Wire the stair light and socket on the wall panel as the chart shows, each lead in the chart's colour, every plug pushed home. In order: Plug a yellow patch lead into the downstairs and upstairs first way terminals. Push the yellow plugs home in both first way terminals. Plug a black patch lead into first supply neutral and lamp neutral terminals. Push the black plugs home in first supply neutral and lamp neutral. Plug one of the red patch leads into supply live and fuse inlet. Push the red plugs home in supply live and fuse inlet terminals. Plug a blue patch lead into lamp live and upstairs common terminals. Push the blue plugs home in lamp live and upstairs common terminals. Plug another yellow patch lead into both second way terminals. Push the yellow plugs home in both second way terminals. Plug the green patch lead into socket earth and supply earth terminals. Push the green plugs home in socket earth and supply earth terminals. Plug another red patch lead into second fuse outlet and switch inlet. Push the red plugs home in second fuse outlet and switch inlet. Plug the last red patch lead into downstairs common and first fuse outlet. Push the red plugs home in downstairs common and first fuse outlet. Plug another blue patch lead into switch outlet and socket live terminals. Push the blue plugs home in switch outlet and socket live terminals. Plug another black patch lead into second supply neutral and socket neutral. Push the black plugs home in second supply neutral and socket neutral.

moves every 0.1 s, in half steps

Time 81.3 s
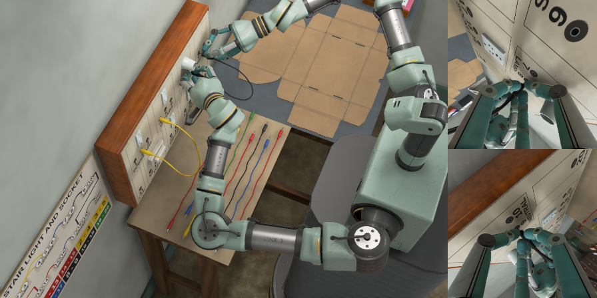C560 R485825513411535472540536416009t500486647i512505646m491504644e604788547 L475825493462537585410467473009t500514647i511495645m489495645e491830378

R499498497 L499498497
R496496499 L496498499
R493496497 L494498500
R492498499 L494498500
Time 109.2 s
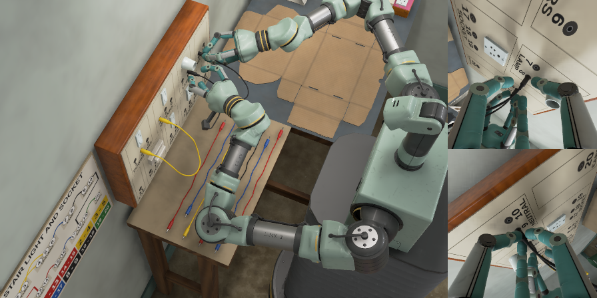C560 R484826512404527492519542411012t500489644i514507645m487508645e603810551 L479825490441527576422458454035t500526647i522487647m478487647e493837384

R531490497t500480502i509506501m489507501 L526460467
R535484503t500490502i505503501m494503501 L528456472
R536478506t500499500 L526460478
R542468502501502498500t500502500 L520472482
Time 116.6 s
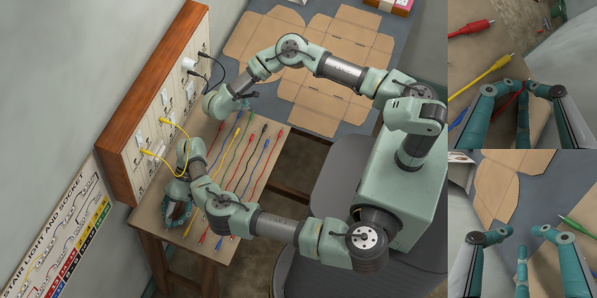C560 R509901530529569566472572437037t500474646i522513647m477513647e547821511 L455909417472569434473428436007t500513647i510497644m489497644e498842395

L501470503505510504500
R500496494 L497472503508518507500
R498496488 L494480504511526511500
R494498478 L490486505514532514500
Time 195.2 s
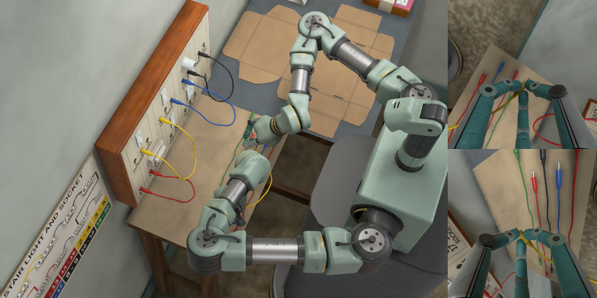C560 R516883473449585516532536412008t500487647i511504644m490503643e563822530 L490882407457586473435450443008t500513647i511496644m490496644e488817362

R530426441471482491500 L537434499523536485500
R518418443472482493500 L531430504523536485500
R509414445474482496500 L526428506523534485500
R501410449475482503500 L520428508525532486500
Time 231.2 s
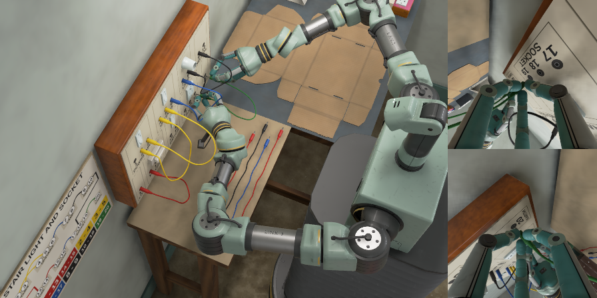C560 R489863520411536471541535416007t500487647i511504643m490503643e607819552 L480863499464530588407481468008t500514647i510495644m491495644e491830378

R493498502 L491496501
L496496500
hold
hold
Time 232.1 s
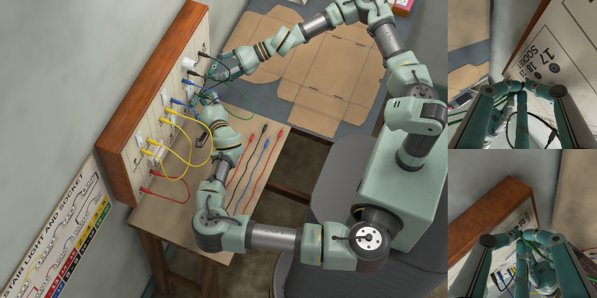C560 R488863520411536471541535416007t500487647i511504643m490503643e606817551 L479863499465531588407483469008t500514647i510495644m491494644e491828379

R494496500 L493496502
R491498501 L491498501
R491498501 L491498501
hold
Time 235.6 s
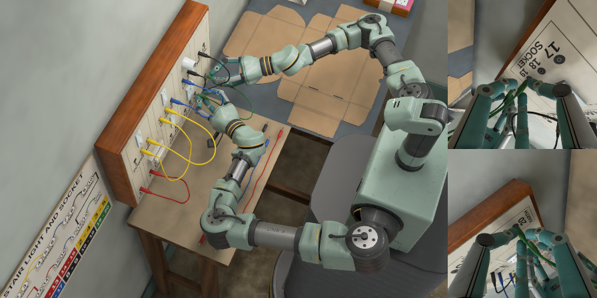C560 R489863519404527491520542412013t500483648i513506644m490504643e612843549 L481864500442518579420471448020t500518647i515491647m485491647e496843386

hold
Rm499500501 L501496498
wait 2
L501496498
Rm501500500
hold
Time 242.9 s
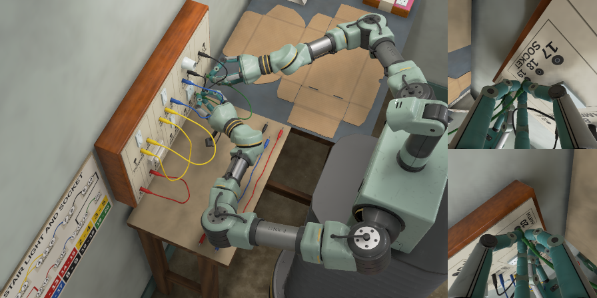C560 R488863520404526492519542411005t500491645i511507646m492505646e610843548 L480863501442518579420471448005t500510644i510494647m492495646e495842387

R480498507 L478498506
R483500506i469481473m530484475
hold
R491500501t500518489m530492477
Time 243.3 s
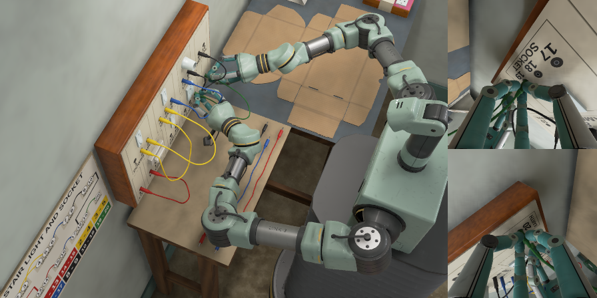C560 R486863521404526492519542412003t500494643i510509646m491499644e609842548 L478863501442518580420471448005t500509644i510493647m492495646e495841387

Rt500517490i469478472m531493477
hold
Rt500512493i476483482m524491483 Lt500479487i469519474m529518475
R494500498t500504497i491494495m509498495 L491500501t500485492i476515482m522513483
R495500496t500499500i501500500m499500500 L494500500t500498499i492505494m506504495
R498500495t500498500i502501500m498502500 L496500499t500507502i504499499m494497500
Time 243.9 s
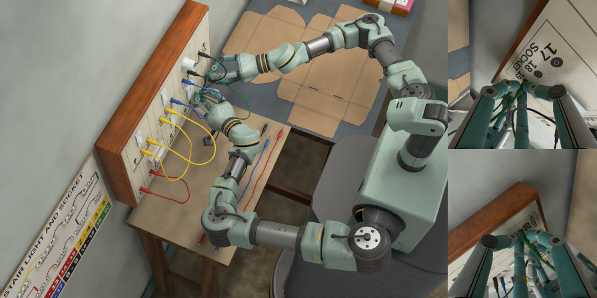C560 R486863521404526492519542412006t500493643i511510647m490499645e609842548 L478863501442518579420471448007t500510645i511493646m491494646e495842387

R498500493t500497500i502501500m497503500 L499500497t500509502i506498500m493497501
R501500492t500496500i503502499m498503500 Lt500509502m492497501
R503498493i502501500m498503500 L506496496m495498501
R510496491t500498500 L510494491t500505502i501499500m498499500
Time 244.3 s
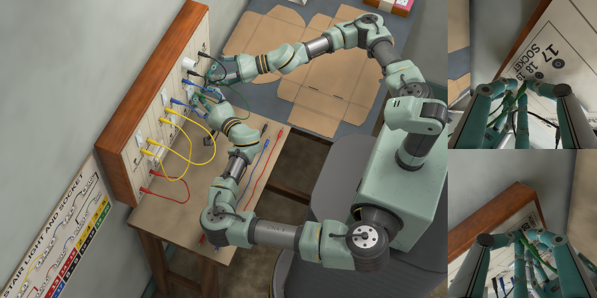C560 R486863521404527492519542411013t500489643i514511646m486502645e609843548 L478864502442518579420471448020t500518646i516491646m484491647e495842387

R517496489t500499500 L517494489m501500500
R523496485m500501500 L524496488t500502501m501500500
R526496484 L524498488t500498500
R520496488 L519496490
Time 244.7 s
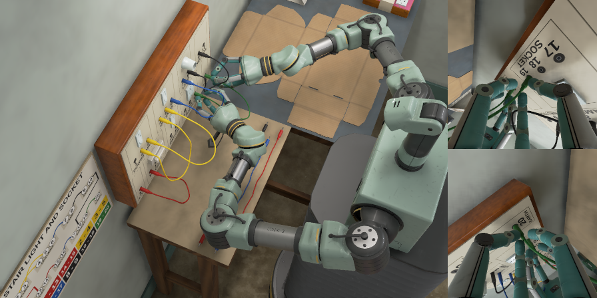C560 R490863518404527492519542411014t500488643i514511647m486503645e612843548 L482864500442518579420471448021t500519647i516491646m485491646e496843386

R511496494t500501500m500499500
R503496497t500500501m499501501 L505496498
Rt500497502i501499500m498504501
Rt500496502i501498500m498505501
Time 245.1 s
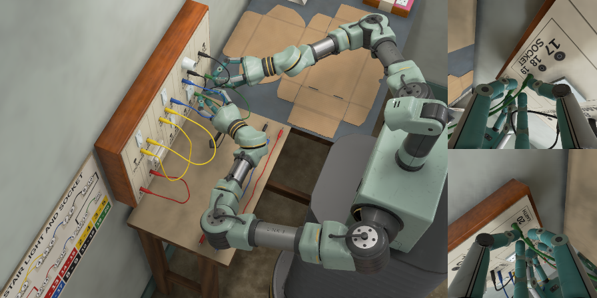C560 R491863518404527492519542411015t500487645i514510647m485505645e613843549 L483864500442518579420471448020t500518647i516491646m485491646e496844386

Rt500496502m499505501
Rt500497501i501499500
Rt500494501i504502500m496504501 Lt500504499i503498500m496498500
Rt500490501i507504500m493505501 Lt500508499i507496500m493496500
R501496496 Lt500507500m492495500
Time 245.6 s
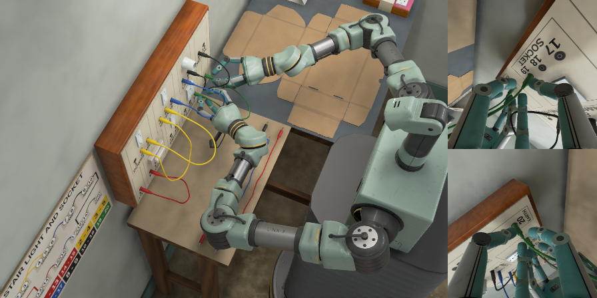C560 R491863518404526492519542411026t500479647i518511647m482510647e613843549 L483864500442518579420471448026t500522646i518489646m482490646e496844386

Rm495503500 Lm493496500
L501496496m497498500
R501498496
R503498497 Lm501500500
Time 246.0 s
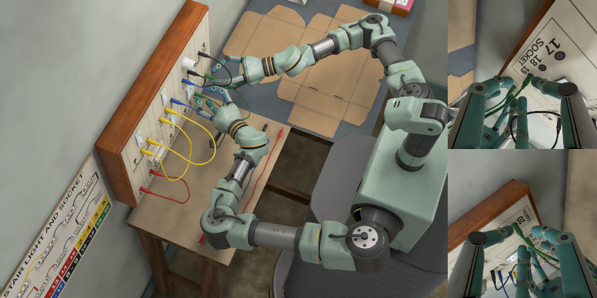C560 R491863518404526492519542412036t500474647i522513647m477513647e613843549 L483864500442518579420471448037t500526647i523487646m477487646e496844386

R507496498 L501496492
R510494502 L503494486
R517490507 L504490478
R524486510 L507486471
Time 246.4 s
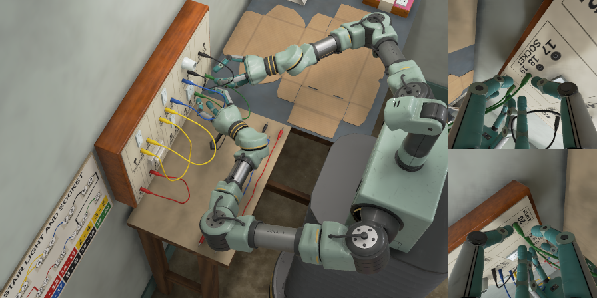C560 R493863519404527492519542411037t500474647i522513647m477513647e615843549 L483863497442518579420471448036t500526647i523487646m478487646e495844385

R535480509501502498500 L514480465498500499500e490488477
R543476506501504496500 L521478459496498499500e491486479
R546480508503510493500 L523482451493492495500e492488482
R545484511503514488500 L520490443488484493500e496498488
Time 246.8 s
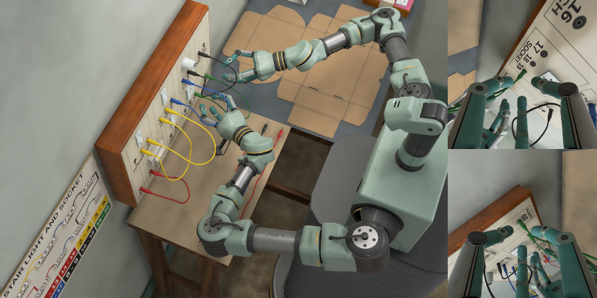C560 R500860522405529496517543411037t500474647i522513647m477513647e621838551 L486860490440522577421471447036t500526647i523487646m478487646e494842381

R538496517503522482500m501500500 L514504437481478488500
R534506522505526476500 L506518431475474486500
R532514523506530474500 L500524429472470485500
R532518521505530472500 L501528427472470485500
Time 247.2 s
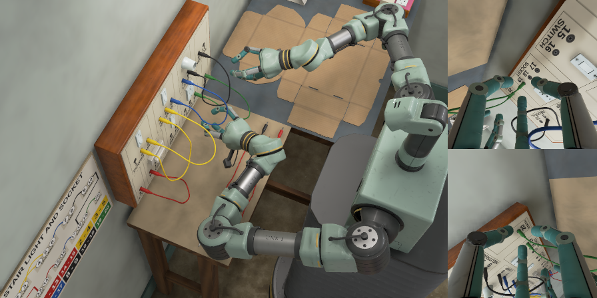C560 R507862527410542512508543410036t500474647i522513647m478513647e622835551 L487864477431538562427468439036t500526647i523487646m478487646e494844379

R533522515504532474500 L504528429472470485500
R533524509505532472500 L506530429472470485500e510520513
R534526501507532472500 L506530429472468483500e512524513
R536526497507530472500 L506530429472468483500e513522516
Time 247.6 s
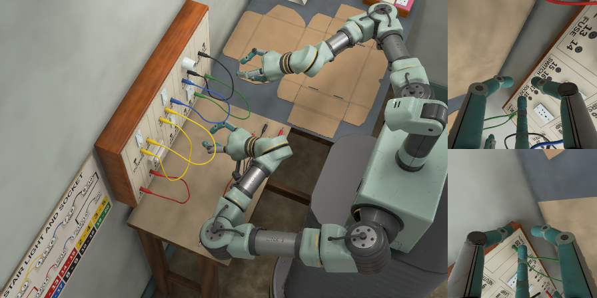C560 R513867529423556530498545411036t500474647i522513647m478513647e617835551 L488870464426554541436464432036t500526647i523487646m478487646e496848380

R534528490507530472500 L508532430471468482500e508508518
R534530485507532472500 L510532431470468484500e492464520
R533530481507532472500 L509530433472470485500e479418522
R532528478507532472500 L510530431472468485500e473384524
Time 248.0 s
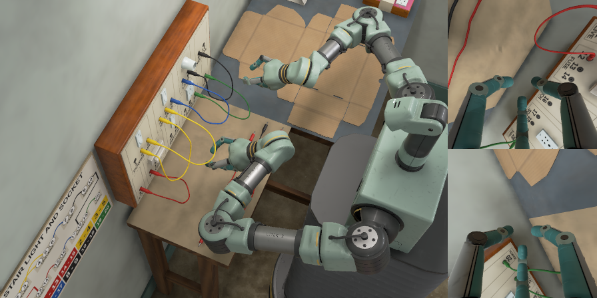C560 R520873527441567545489549414036t500474647i522513647m478513647e607837549 L489876452427567517445458428036t500526647i523487646m478487646e495843383

R531530476505532472500 L509530428470468484500e479378526
R529528475505532472500 L509528428470468484500e489388528
R527530474507532472500 L507530428471468482500e496410522
R525530473507530472500e414470473 L506530429472468483500e502436518
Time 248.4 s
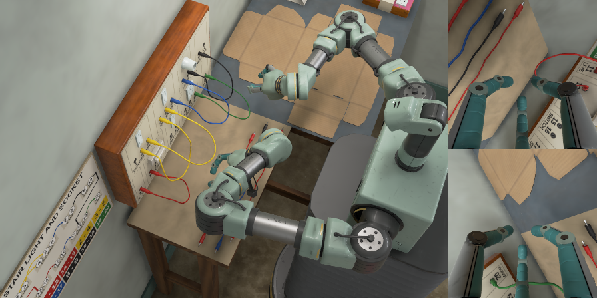C560 R526879524463573557482554418036t500474647i522513647m478513647e593837545 L491883438434574490455449427036t500526647i523487646m478487646e492822388

R526530472507530472500e412450472 L506532429472468483500e505466510
R527530474506532474500e414434468 L504532431472470483500e498488506
R527532476507532472500e414436462 L502534430472470483500e498504499
R526534478505532472500e418444457 L499534431472470485500e501512496
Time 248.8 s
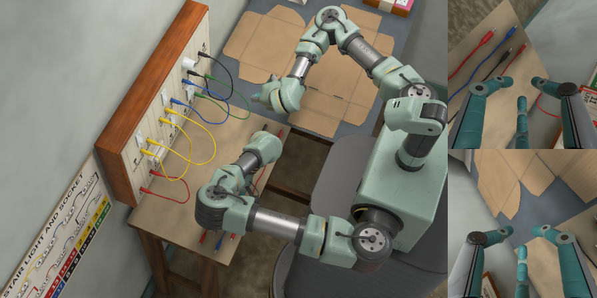C560 R531886520487575565476561424036t500474647i522513647m478513647e577826540 L492889425446576465463441428036t500526647i523487646m478487646e492817389

R523534479505532472500e424456453 L494536433472470485500
R520538482504532474500 L489538435472470485500
R511542489506532474500 L479540438474472483500
R504546495503530475500 L472542440475474486500
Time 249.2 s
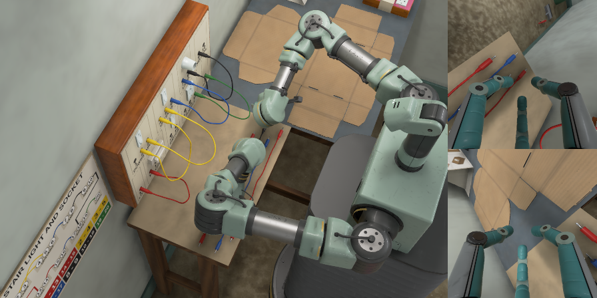C560 R534894518513573567473568432036t500474647i522513647m478513647e564821531 L489897413462573443470432433036t500526647i523487646m478487646e492821388

R495546502504526478500 L467540448481480488500
R493540506503520482500 L467534457486484492500
R493528506503512488500 L476520473
R497514503500506494500 L486510486496496499500
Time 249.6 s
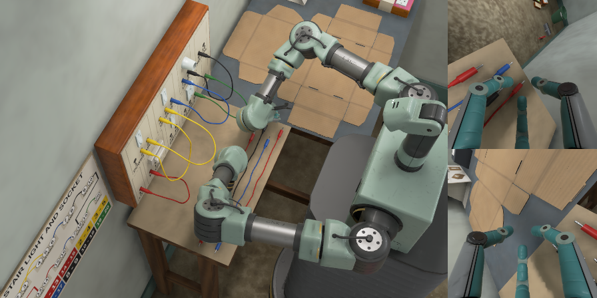C560 R533901519528569566472572437036t500474647i522513647m478513647e559826525 L484903406471570434472428436036t500526647i523487646m478487646e491826384

R500504500
hold
hold
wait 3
R502496501
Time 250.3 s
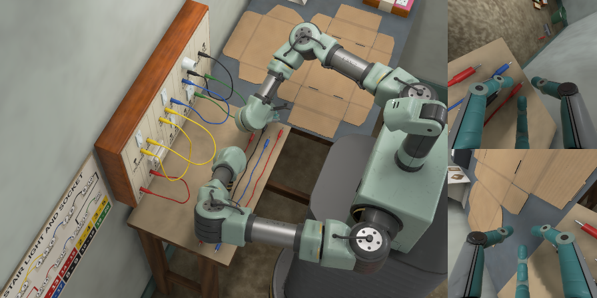C560 R533901519529569566473572436036t500474647i522513647m478513647e558826525 L484903405472569434472428436036t500526647i523487646m478487646e491827384

hold
L502498501
hold
hold
hold
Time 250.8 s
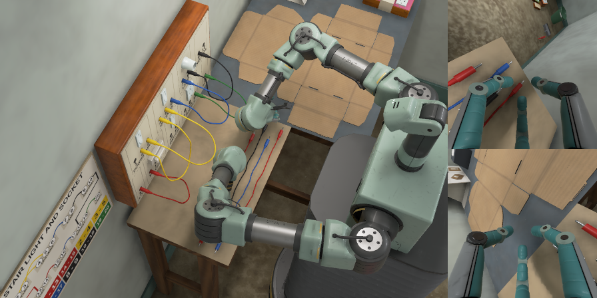C560 R533901519529569566473572436036t500474647i522513647m478513647e559826525 L484903406472569434472428436036t500526647i523487646m478487646e492827384

L499502497505500498500t500495500i497502501m502502501
L497508497510502495500m503502501
L491514496518502492500t500494500i496502500m504503500e494534448
L487520495523502490500t500496500i495503500m505503500e496546438
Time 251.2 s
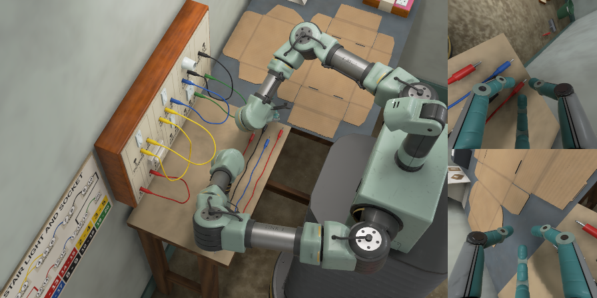C560 R533901519529569566472572436036t500474647i522513647m478513647e559826525 L482905406473575439469434432027t500520647i520489647m481489647e491829380

L485520494523502490500t500494498i492504497m507504497
L485518494520502493500t500499500i497502500m502502500
L487510499
R502498501 L488504504502500501500
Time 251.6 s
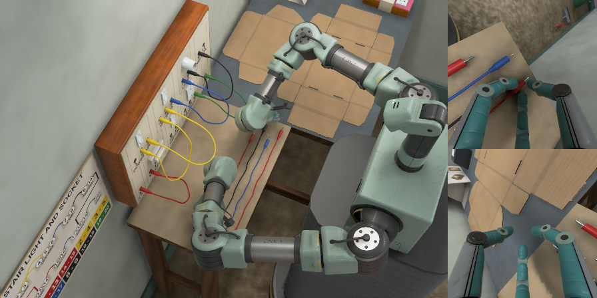C560 R533901519529569566472572436036t500474647i522513647m478513647e559826525 L480909405476582448466443425020t500518647i516491647m484491647e491836370

L486500509492500503500
L485500511487500506500
L487500510484500509500
L493504508481500510500
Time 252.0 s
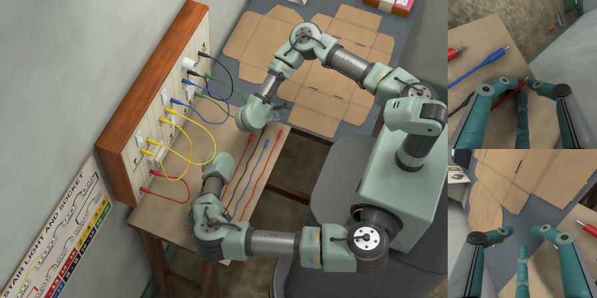C560 R533901519529569566472572436036t500474647i522513647m478513647e559826525 L477909407473577441468436430020t500518647i516492647m484491647e491836376

L498506506481500510500i500499500m500499500
L501506503484500509500
L503504499i499497500
L503504497495500502500i499496500
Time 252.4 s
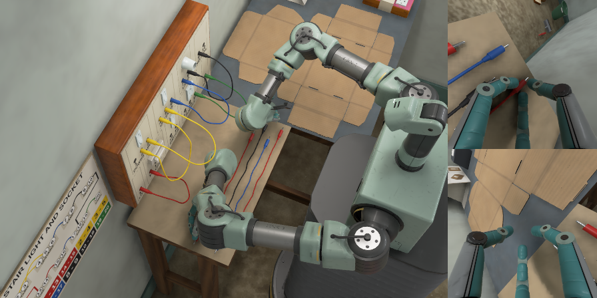C560 R533901519529569566472572436036t500474647i522513647m478513647e559826525 L476910408470570435471428436019t500518647i516494646m485493646e493836384

L501502496i499495500m498496501
Lm498496502
Li500494501m498495502
Lt500495500i492502501m508503501
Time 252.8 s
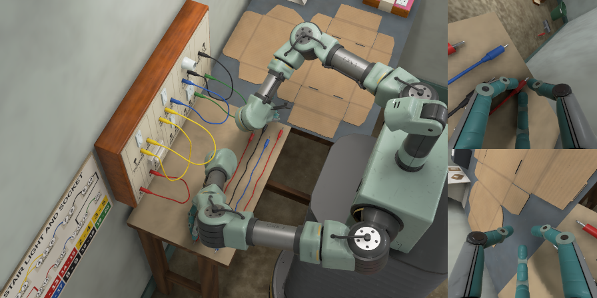C560 R533901519529569566472572436036t500474647i522513647m478513647e559826525 L476910408470569434471428437019t500518647i516493646m485493646e493836384

Li485506493m515507492
Li487506493
Li492502495m510503493
Li493498497m509499496
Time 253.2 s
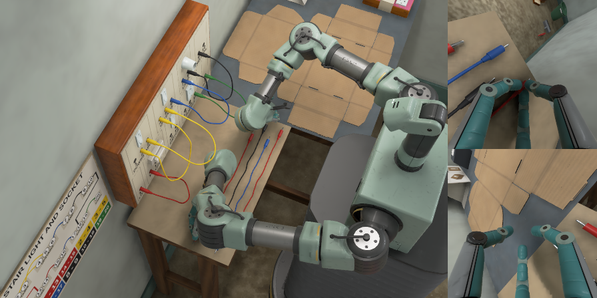C560 R533901519529569566473572436036t500474647i522513647m478513647e559826525 L476910408470569434471428437007t500514647i512497644m491498643e493836384

Lm508498497
Li492499497m507499497
hold
hold
hold
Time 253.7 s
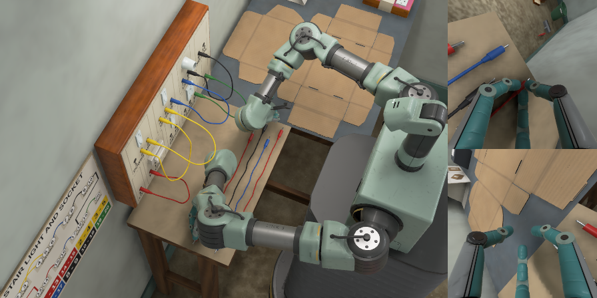C560 R533901519529569566472572436036t500474647i522513647m478513647e559826525 L476910408470569434471428437008t500513647i512495645m491496644e493836384

L502490501
L504484501
L503474503502506501500
L500472504505510504500
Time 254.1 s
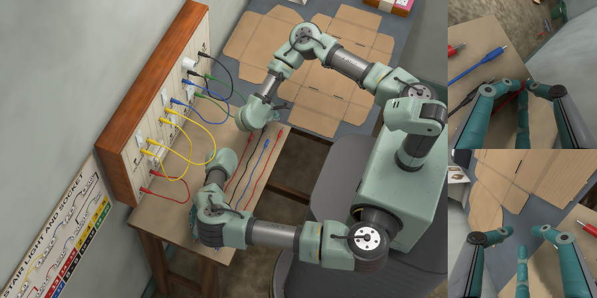C560 R533901519529569566473572436036t500474647i522513647m478513647e559826525 L476908408469570435470428437008t500513647i512495645m491496644e493834384

R501496496 L496472505508518507500
R499496491 L491480505510524508500e494506465
R495498481 L488488502512532509500
R489500472 L486494503513536510500
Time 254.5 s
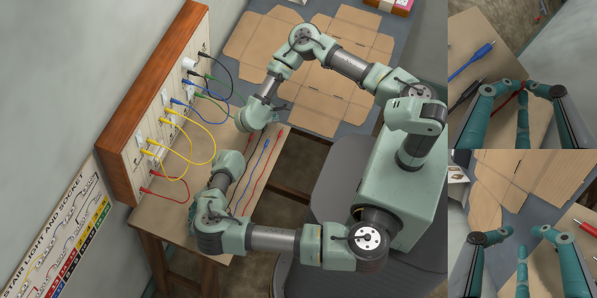C560 R532901517529569566472572436036t500474647i522513647m478513647e558826524 L474905410456571446464431438008t500513647i512495645m491496644e491833379

R485500462 L488494504515538512500
R481500456e471508465 L491490507516538513500
R480500451e472514463 L496490511516538513500
R481502450499500502500e470512460 L497488514515538512500
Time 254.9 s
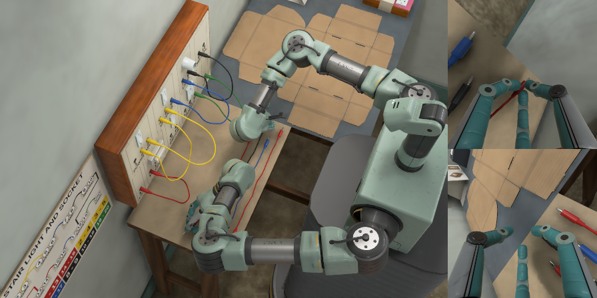C560 R529902509529569566473572437036t500474647i522513647m478513647e553827518 L472904412439572466454434441008t500513647i512495645m491496644e491837369

R481500450e472508461 L500486515515538512500
R481500450 L502484516514538514500
R479500451 L507482516516536513500
R480502451 L509482516515536512500
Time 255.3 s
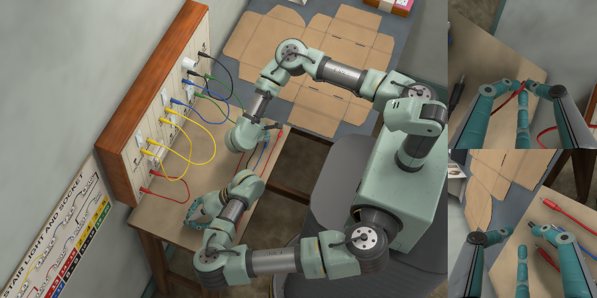C560 R525902500529570566472572436036t500474647i522513647m478513647e547827511 L471901415428569488446435447008t500513647i512495645m491496644e492842360

R480502451 L512480518515536512500
R482502452 L512482518513534511500
R486500460 L511484515511528511500
R489500468 L508488512508520507500
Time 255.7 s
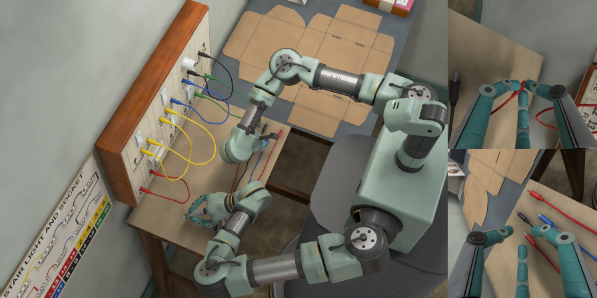C560 R521903492529569566472572436036t500474647i522513647m478513647e543828503 L473898419423564508441435453008t500513647i512495645m491496644e493843352

R494498483 L508492507505512504500
R497498492
R501498498
L502496501
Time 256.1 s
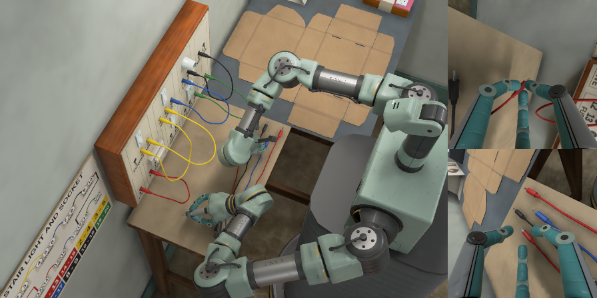C560 R520903490529570566472572436036t500474647i522513647m478513647e542828500 L473898420423563512440435454008t500513647i512495645m491496644e493843350

hold
hold
hold
hold
R506498502 L504496501
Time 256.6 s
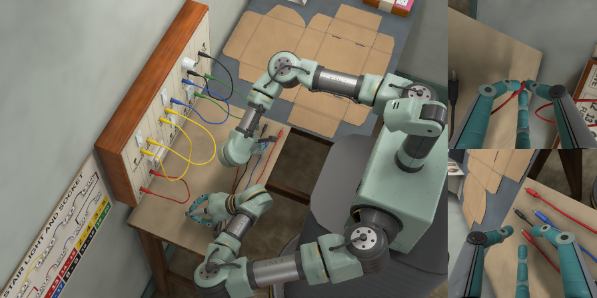C560 R520903490529570566472572436036t500474647i522513647m478513647e542828500 L473898420423563512440435454008t500513647i512495645m491496644e493843350

hold
hold
hold
R500502504495502502500t500505500i496497500m503498500
R499506508490502505500t500506500i495497500m504497500
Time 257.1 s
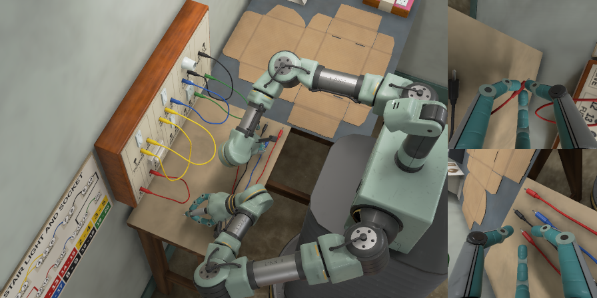C560 R521903490528570565472571436034t500475647i522513647m478513647e542828501 L473898420423563512440435454008t500513647i512495645m491496644e493843350

R499514514484502509500t500506500i495497500m504497500e527534541
R500520517479500509500t500502500i499499500m502499500
R499520519477500510500t500506498i493496497m506496497
R498518516481500510500t500501500i498499500m502499500
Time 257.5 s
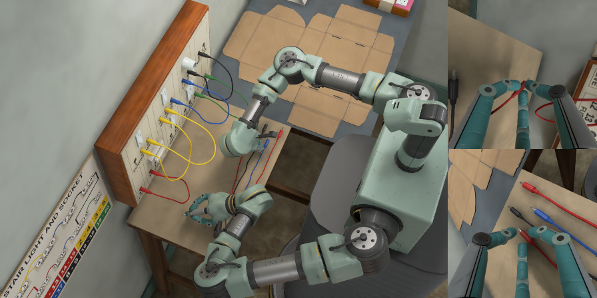C560 R520907493525579556468562428023t500481647i517510646m483510646e548834509 L473898420423563512440435454008t500513647i512495645m491496644e493842351

R496510511492500503500t500504498i495497498m504497498
R491506505505500498500t500499500i502501501m499501501
R491504501518500492500
R492506499523500490500t500498501
